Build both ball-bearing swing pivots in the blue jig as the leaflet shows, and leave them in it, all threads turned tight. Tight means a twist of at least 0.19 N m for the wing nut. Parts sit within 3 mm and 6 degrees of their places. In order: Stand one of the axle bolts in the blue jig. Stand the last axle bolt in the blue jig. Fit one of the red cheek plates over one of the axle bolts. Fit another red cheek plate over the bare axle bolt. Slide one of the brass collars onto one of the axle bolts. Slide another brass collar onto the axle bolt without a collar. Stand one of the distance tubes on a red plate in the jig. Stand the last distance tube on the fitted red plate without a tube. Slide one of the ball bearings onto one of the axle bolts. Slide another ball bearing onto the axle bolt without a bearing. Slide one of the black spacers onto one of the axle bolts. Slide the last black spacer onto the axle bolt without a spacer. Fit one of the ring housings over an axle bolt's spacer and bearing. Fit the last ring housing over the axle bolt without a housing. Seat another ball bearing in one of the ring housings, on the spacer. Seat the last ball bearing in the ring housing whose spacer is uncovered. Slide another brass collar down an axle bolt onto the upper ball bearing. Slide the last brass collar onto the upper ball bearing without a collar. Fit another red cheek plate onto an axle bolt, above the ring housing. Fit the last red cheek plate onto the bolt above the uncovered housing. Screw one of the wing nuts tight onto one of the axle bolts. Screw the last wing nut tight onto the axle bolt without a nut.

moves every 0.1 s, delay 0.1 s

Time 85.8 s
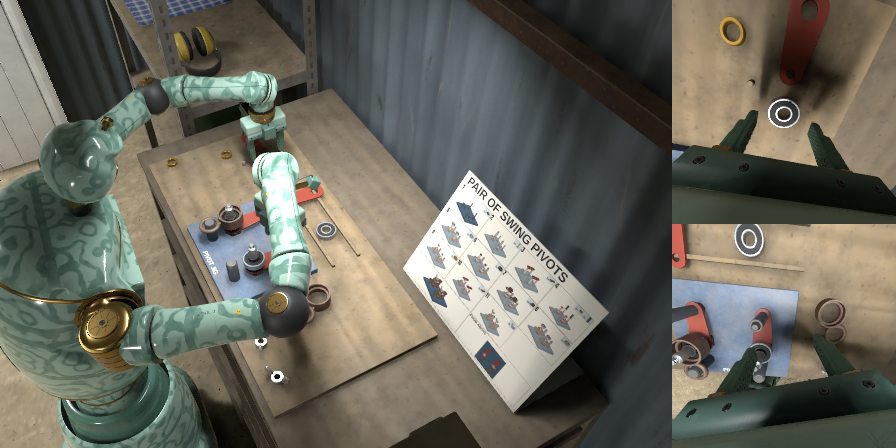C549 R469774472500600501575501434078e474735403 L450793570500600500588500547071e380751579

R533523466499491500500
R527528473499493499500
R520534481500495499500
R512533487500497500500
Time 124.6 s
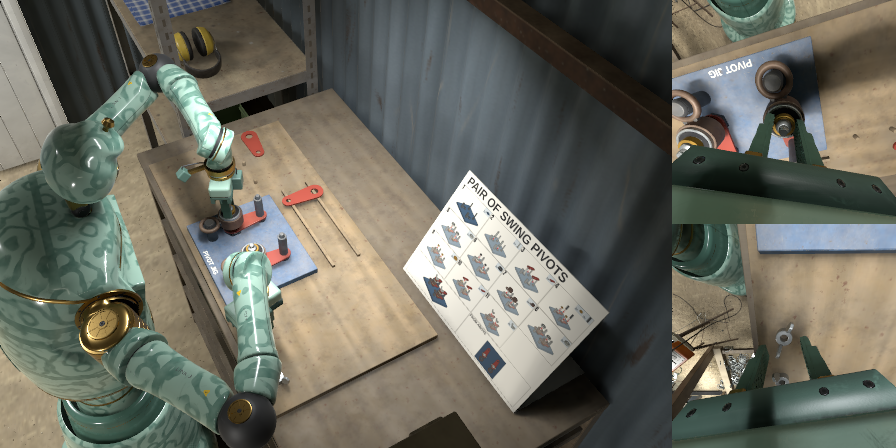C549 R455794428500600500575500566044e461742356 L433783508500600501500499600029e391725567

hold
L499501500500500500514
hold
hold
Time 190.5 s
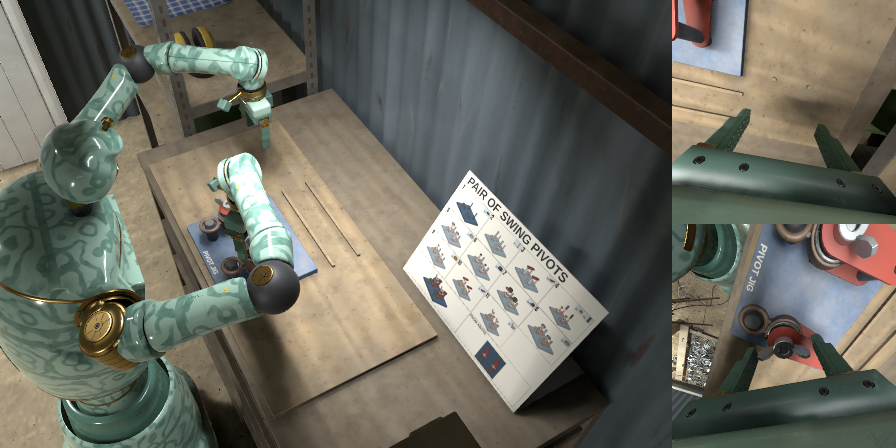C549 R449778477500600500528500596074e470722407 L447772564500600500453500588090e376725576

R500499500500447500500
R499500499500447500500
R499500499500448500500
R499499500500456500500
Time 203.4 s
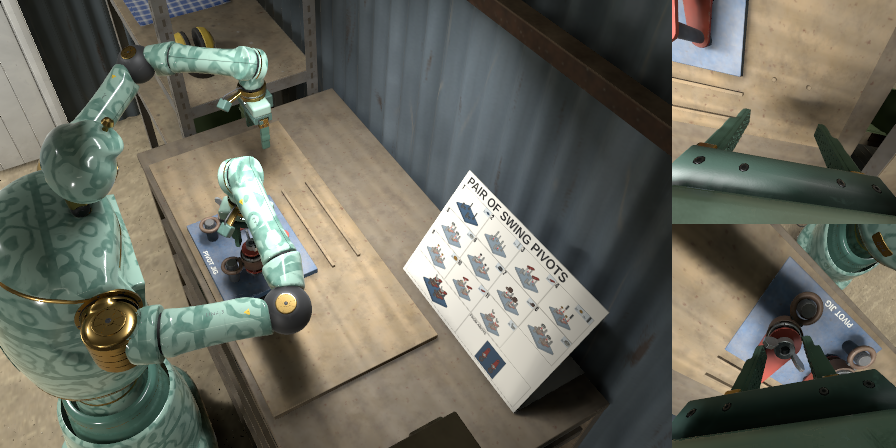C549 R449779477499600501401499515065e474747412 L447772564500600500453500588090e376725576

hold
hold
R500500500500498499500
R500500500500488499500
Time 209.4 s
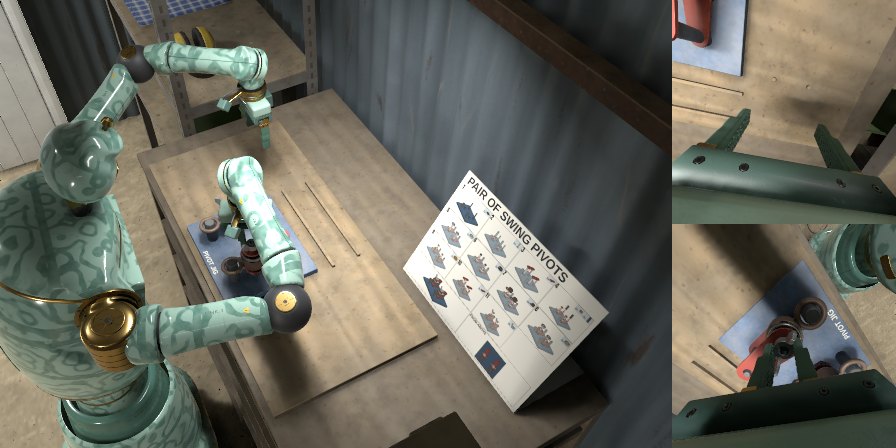C549 R449779477499600500400499503025e474746412 L447772564500600500453500588090e376725576

hold
hold
R499499500500500500540
R499499500500500500540
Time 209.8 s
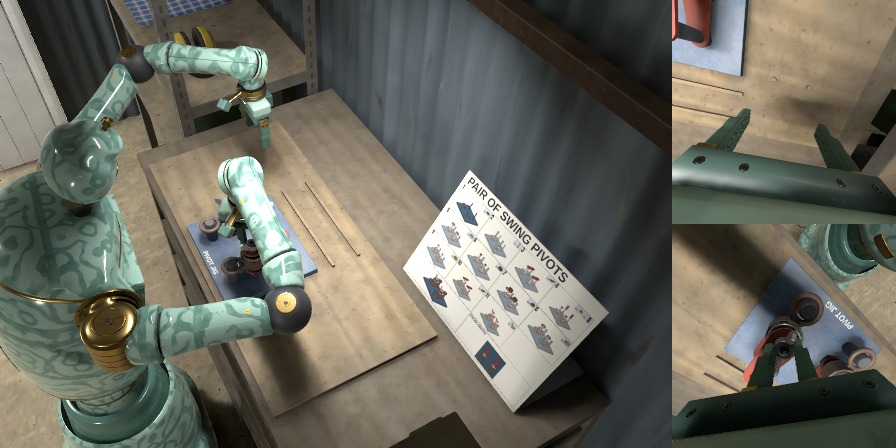C549 R449779477499600500401499514025e474747412 L447772564500600500453500588090e376725576

R500500499500499499540
R500500499500499499511
R499500500500500500500
R499499500
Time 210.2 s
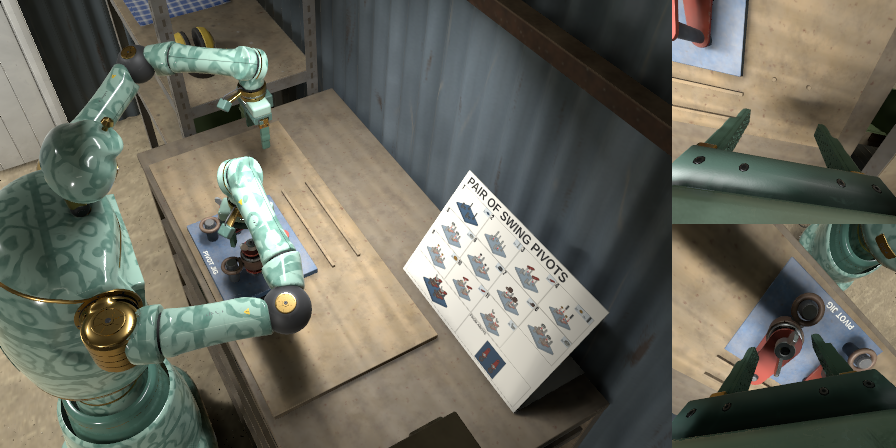C549 R449779477500600500401500513074e474747412 L447772564500600500453500588090e376725576

R499499499500498500500
R499499499500487500500
R499500500500474500500
R500500500500461500500
R500499500500452500500
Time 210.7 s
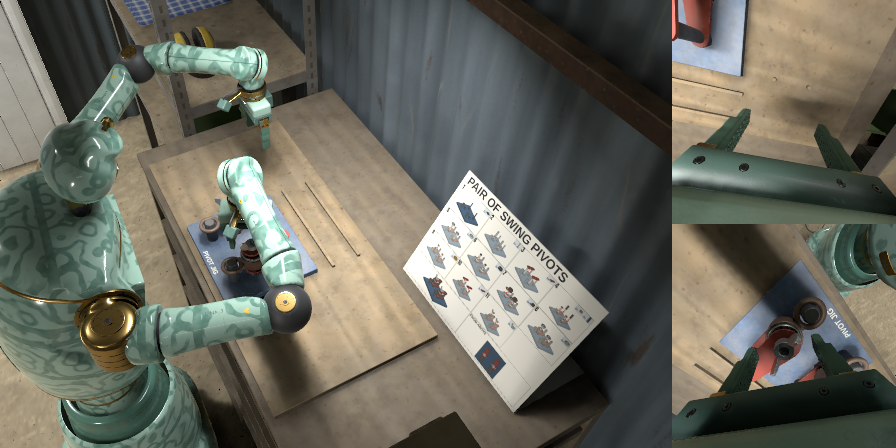C549 R449779477500600500400500494074e474745412 L447772564500600500453500588090e376725576

R500499500500447500500
R500499500500446500500
R500499499500447500500
R499499499500447500500
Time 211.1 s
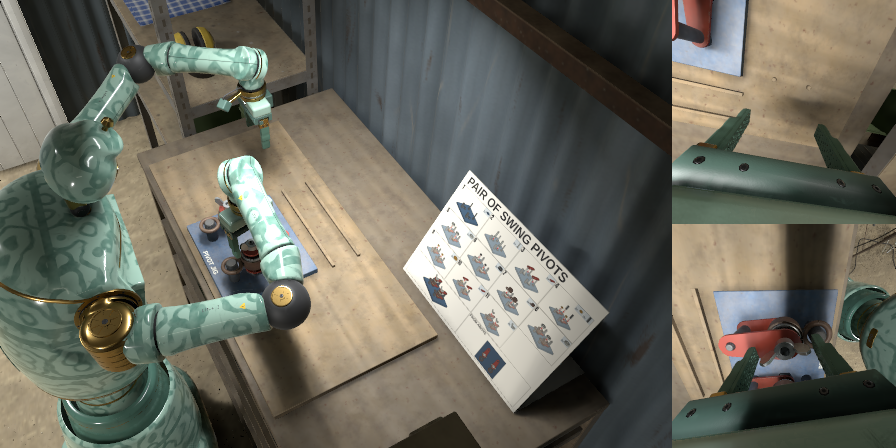C549 R449779477500600500432500427074e474739410 L447772564500600500453500588090e376725576

R499500499501447500500
R499500500501447500500e499493497
R500499500500447500500
R500499500500447500500
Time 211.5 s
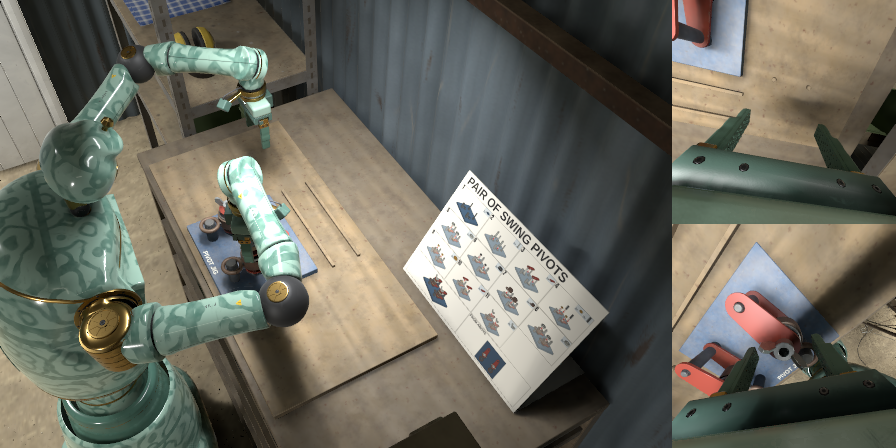C549 R449779477500600500504500400074e473735409 L447772564500600500453500588090e376725576

R499499499500446500500
R499499499500446500500
R500499500500447500500
R500499500500447500500
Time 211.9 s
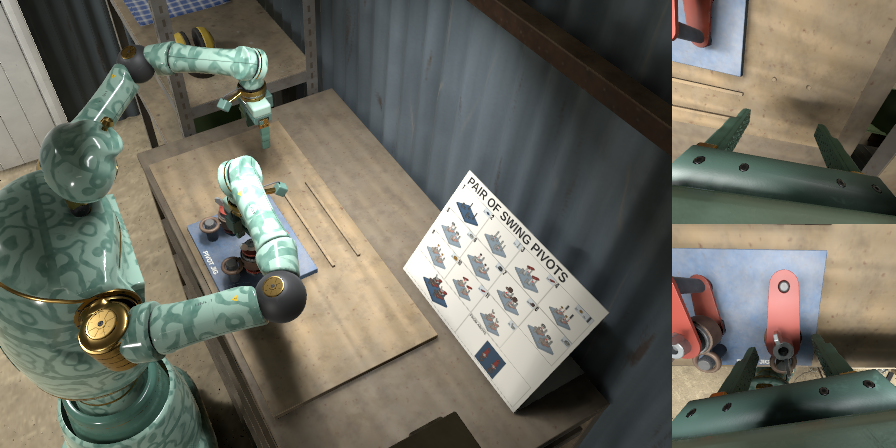C549 R449779477500600500575500433074e472730408 L447772564500600500453500588090e376725576

R499499500500447500500
R499500499500446500500
R500499499500447500500
R500499499500447500500
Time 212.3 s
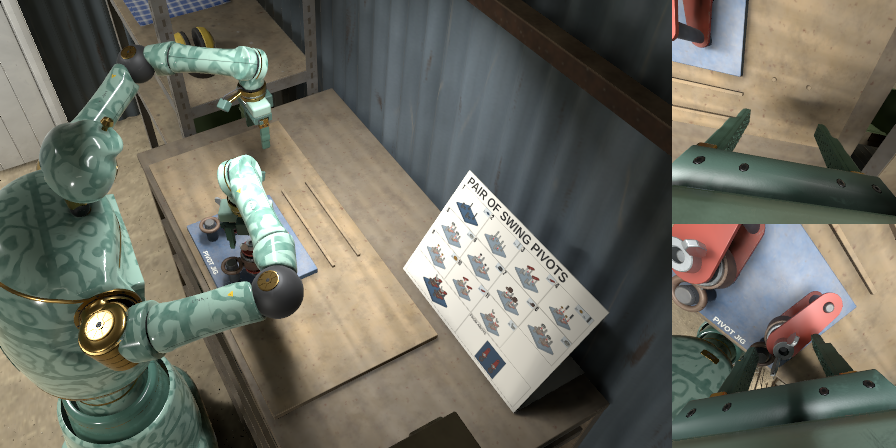C549 R449779477500600500600500507074e471726408 L447772564500600500453500588090e376725576

R500499500500446500500e499497500
R499500500500447501500
R499500500500447501500
R500499499500447500500
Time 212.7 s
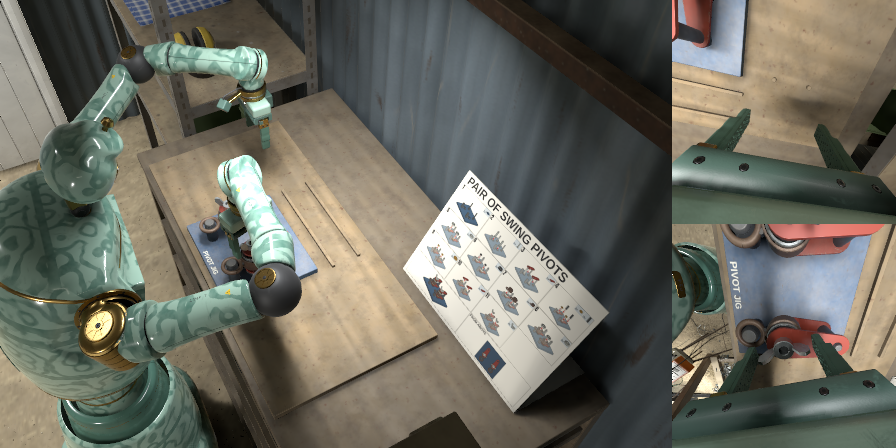C549 R449779477500600500565500576074e471724407 L447772564500600500453500588090e376725576

R499499499500447500500
R499500500500447500500
R500499500500446500500
R500499500500448500500
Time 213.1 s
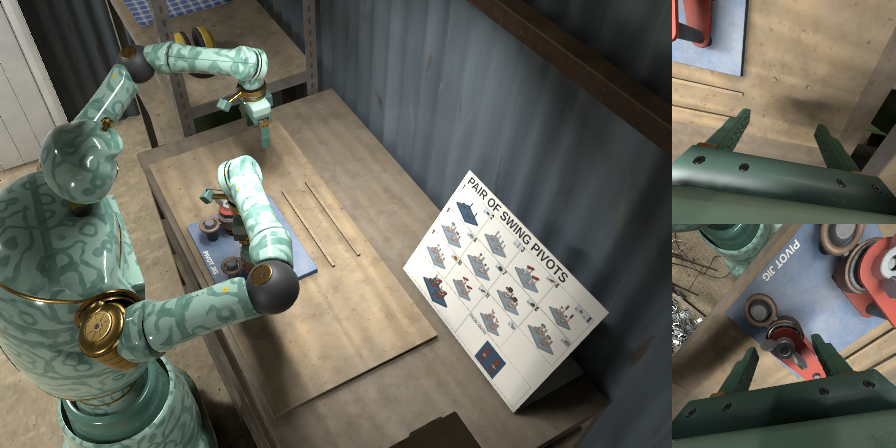C549 R449779477500600500491500600074e470721407 L447772564500600500453500588090e376725576

R499499500500456500500
R499499500500466500500
R500500499500481500500
R500500499500494500460
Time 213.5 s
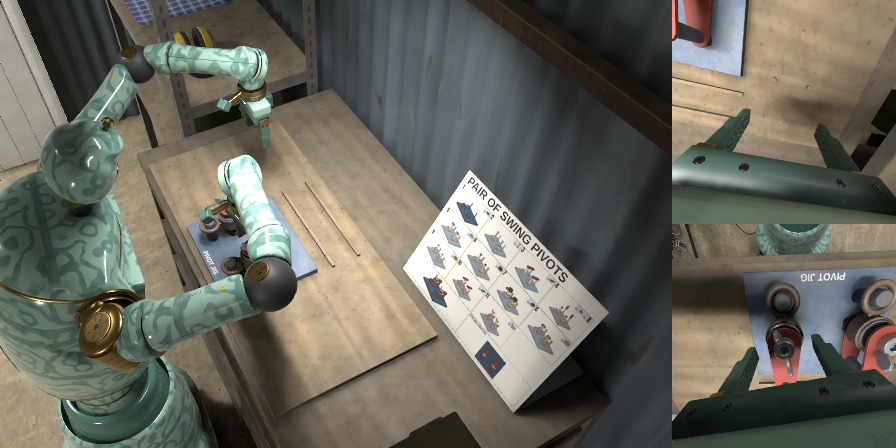C549 R449779477500600500432500573074e469719407 L447772564500600500453500588090e376725576

R499500500500499500460
R499499500500500500460
R500499500500501500464
hold
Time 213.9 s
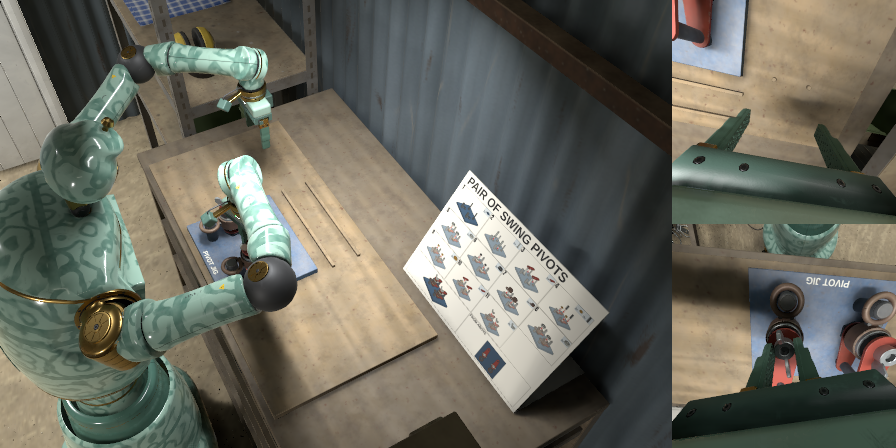C549 R449779477500600500428500569027e469719407 L447772564500600500453500588090e376725576

hold
R500499499500502500500
R500499499500513500500
R500499499500526500500
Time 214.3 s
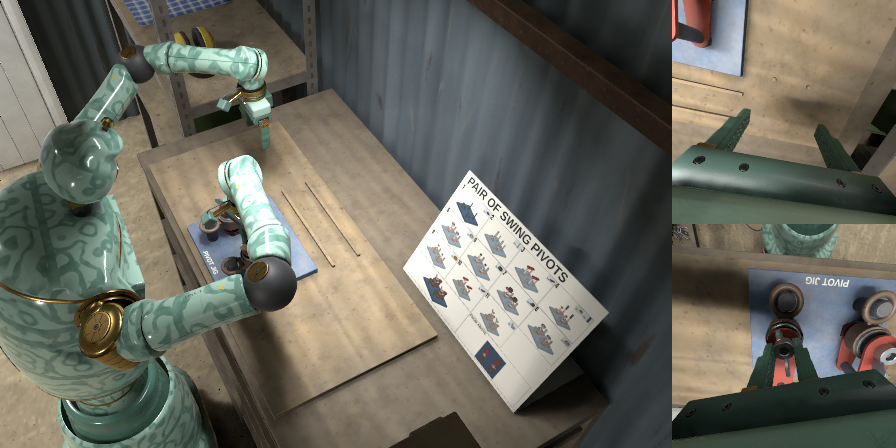C549 R449779477499600500429500570025e469719407 L447772564500600500453500588090e376725576

R500499499500539500500
R500500499500549500500
R500500500500553500500
R500500500500554499500
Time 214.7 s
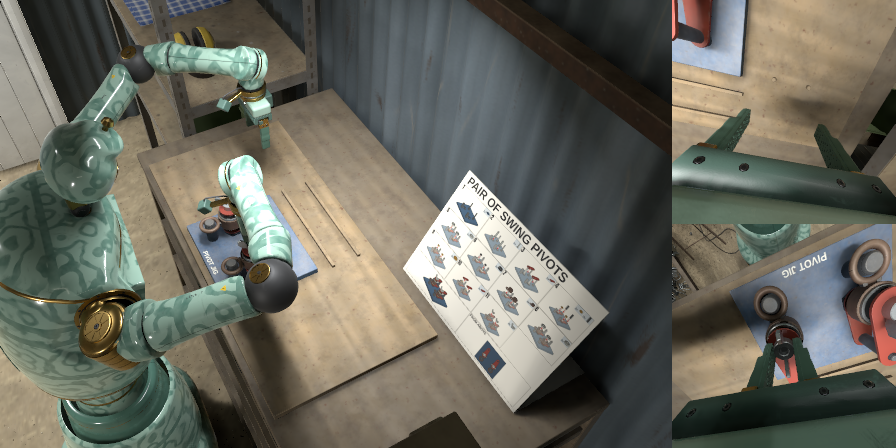C549 R449779477499600500475500597025e470721407 L447772564500600500453500588090e376725576

R500500499500554499500
R500500499500553500500
R500500499500553500500
R500500499500554500500
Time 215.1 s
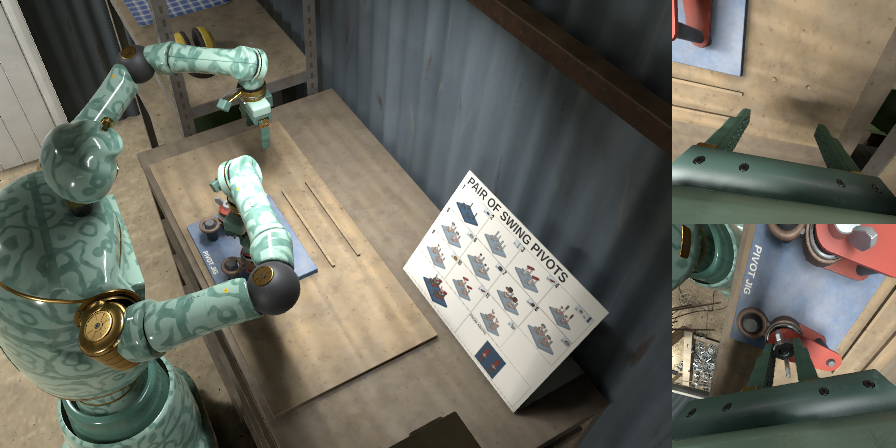C549 R449779477499600500552500585025e470723407 L447772564500600500453500588090e376725576

R500500499500554500500
R500500499500553500500
R500500499500554499500e503510501
R500500499500554499500
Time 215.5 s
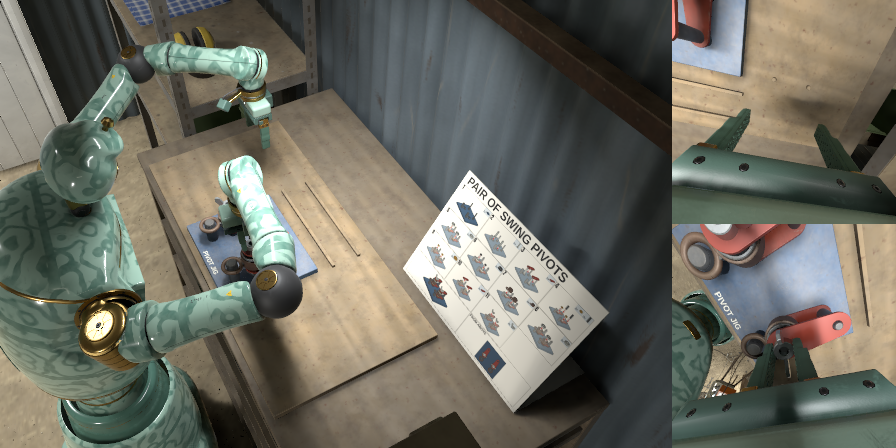C549 R449779477499600500597501523025e471726407 L447772564500600500453500588090e376725576

R500500499500554500500
R500500499500554500500
R500500499499554500500
R500500500499553500500
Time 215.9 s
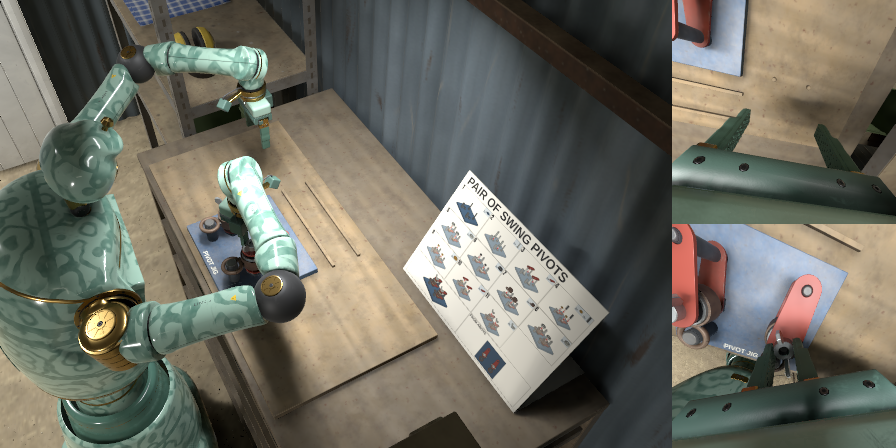C549 R449779477499600501584501445025e473730407 L447772564500600500453500588090e376725576

R500500499499553500500
R500500499500553500500
R500499499500554500500
R500499499499554500500
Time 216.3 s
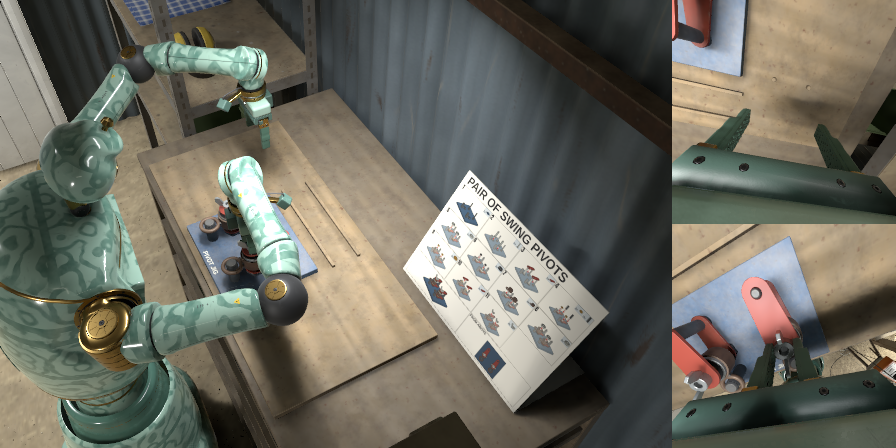C549 R449779477499600500520501402025e473734408 L447772564500600500453500588090e376725576

R500499499499554500500
R500499499499554500500
R500499499500554500500e501514505
R499499500500553500500
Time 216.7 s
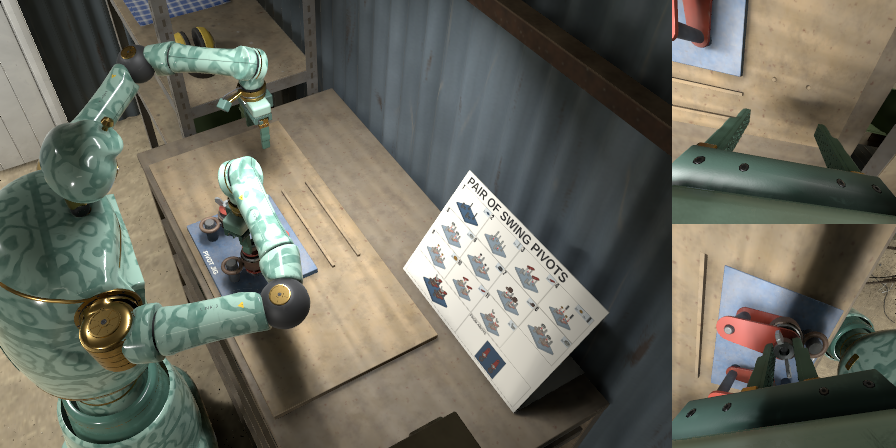C549 R449779477499600500444500417026e474738409 L447772564500600500453500588090e376725576

R499500500500545500500
R499500500499534500500
R500500500500519500500
hold
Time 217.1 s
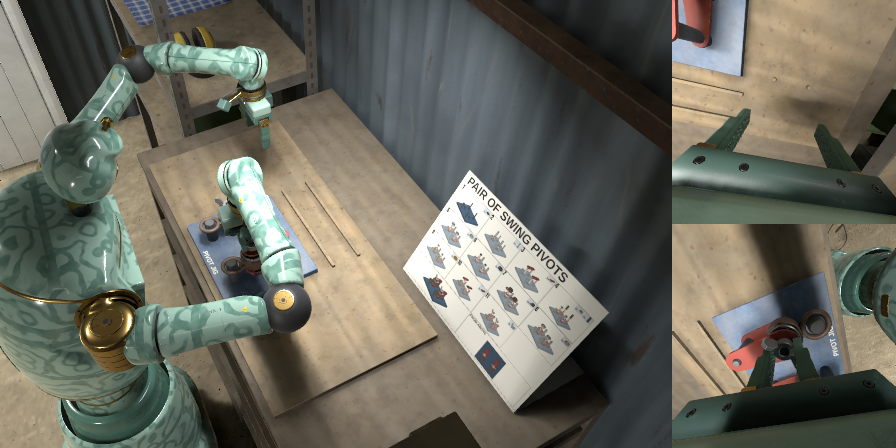C549 R449779477499600500405500469026e474743411 L447772564500600500453500588090e376725576

R500500500500502500500
hold
R500500500500501500518
hold
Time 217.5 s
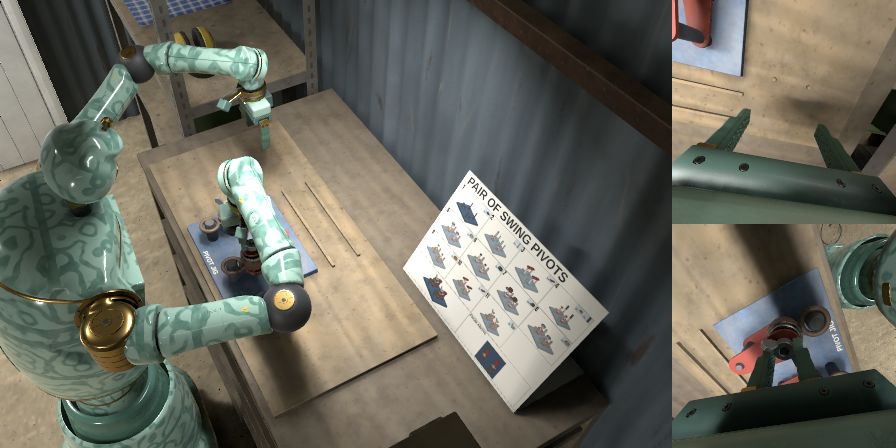C549 R449779477499600500403499474026e474743411 L447772564500600500453500588090e376725576

hold
hold
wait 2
R499497499
R499491499
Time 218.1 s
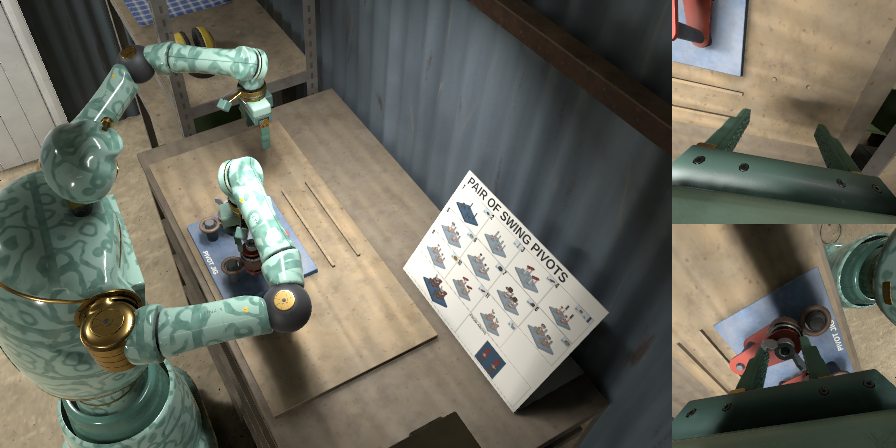C549 R449779477499600500403499475044e474744411 L447772564500600500453500588090e376725576

R500483499
R501474496
R503470489
R509479472
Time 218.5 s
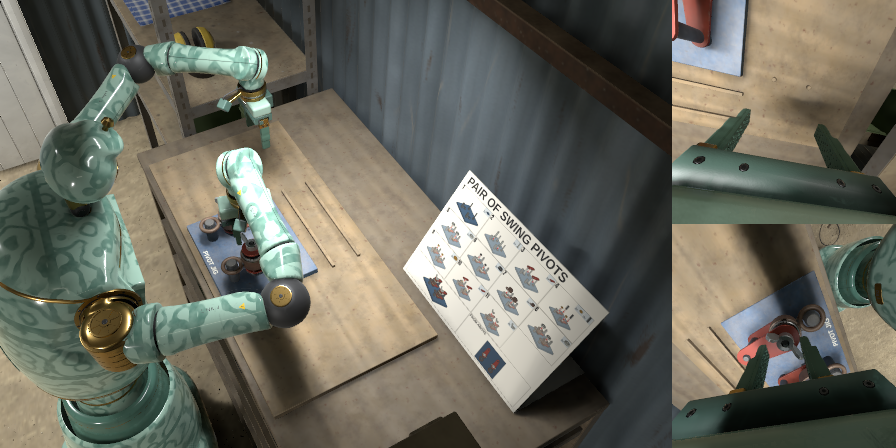C549 R449771475499600500403499475044e474739411 L447772564500600500453500588090e376725576

R515493456500500500540
R519503446500500500540
R519508443499500500540
R518509445499500500511
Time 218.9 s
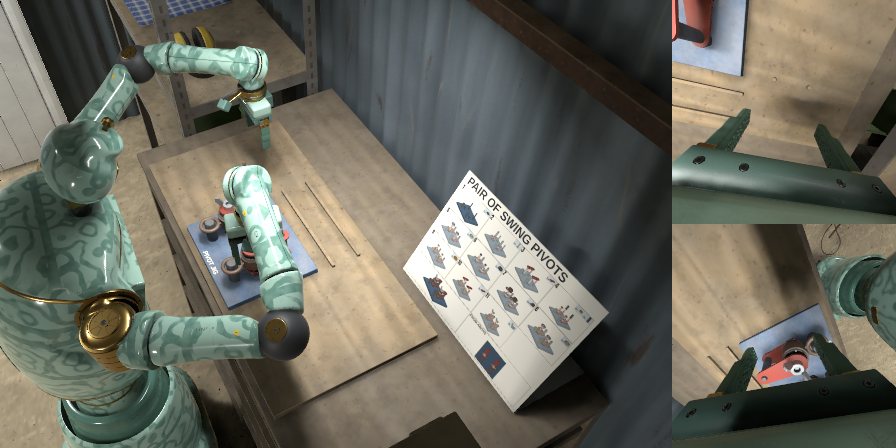C549 R456768457500600501403500475084e474736393 L447772564500600500453500588090e376725576

R516509449
R512507462
R508504476
R504502489
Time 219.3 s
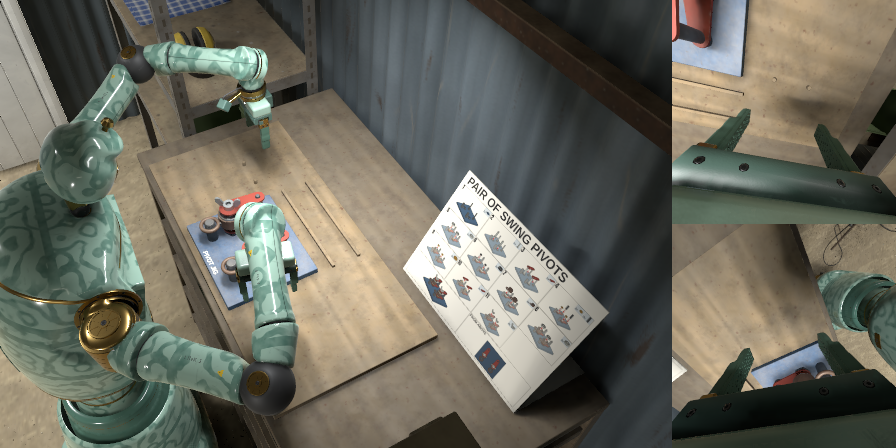C549 R463772438499600501403500475090e469739370 L447771563500600500453500588090e376725576

hold
hold
hold
hold
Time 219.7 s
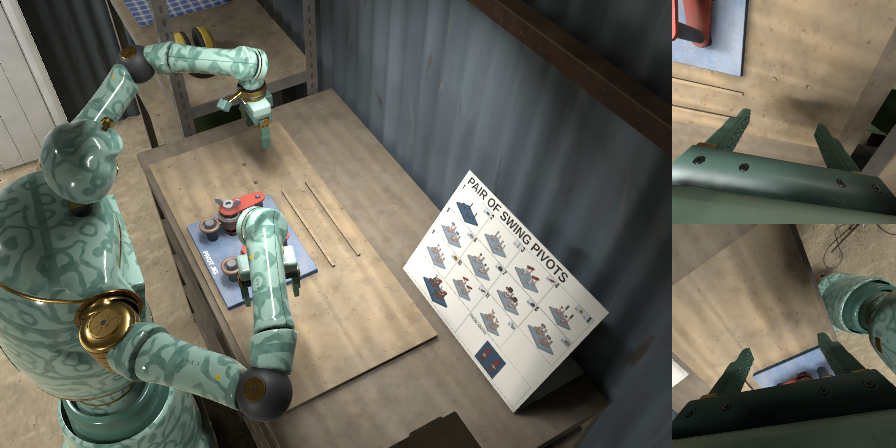C549 R463772436500600500403500475090e468740367 L447772564500600500453500588090e376725576

hold
hold
hold
hold
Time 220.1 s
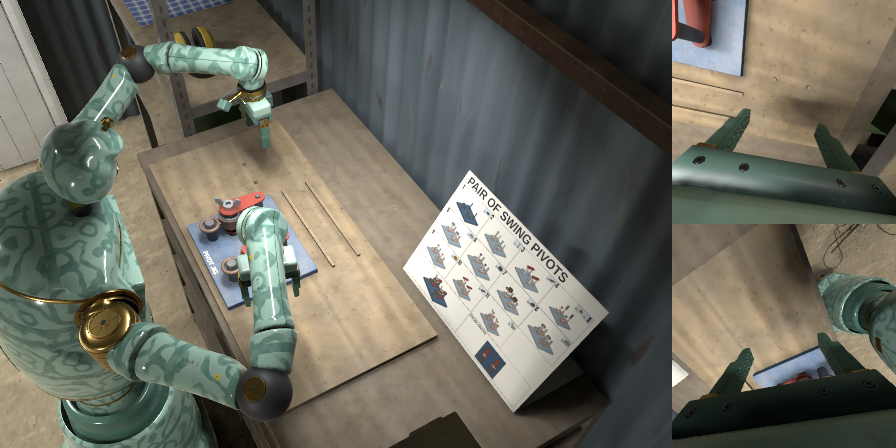C549 R463772436500600500403500475090e468739367 L447772564500600500453500588090e376725576

done
